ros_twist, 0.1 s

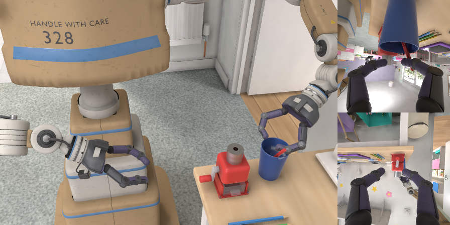R 320 101 93, 15 88 -44, -99 17 0, 40, tips 0 -29 146, 0 28 147. L 314 423 121, 32 -76 -57, 88 47 -12, 28, tips 0 24 131, 0 -21 131. Camera 886 60 737, -76 14 -63, 18 98 0

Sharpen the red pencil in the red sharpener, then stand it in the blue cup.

right_twist: {linear: {x: 0.000, y: 0.000, z: 0.000}, angular: {x: 0.00, y: 0.00, z: 0.00}}
right_gripper: {position: 0.040}
right_thumb: {thumb_x: 0.000, thumb_y: 0.000, thumb_z: 0.000}
right_index: {index_x: 0.000, index_y: 0.000, index_z: 0.000}
left_twist: {linear: {x: 0.000, y: 0.000, z: 0.000}, angular: {x: 0.00, y: 0.00, z: 0.00}}
left_gripper: {position: 0.030}
left_thumb: {thumb_x: 0.000, thumb_y: 0.000, thumb_z: 0.000}
left_index: {index_x: 0.000, index_y: 0.000, index_z: 0.000}
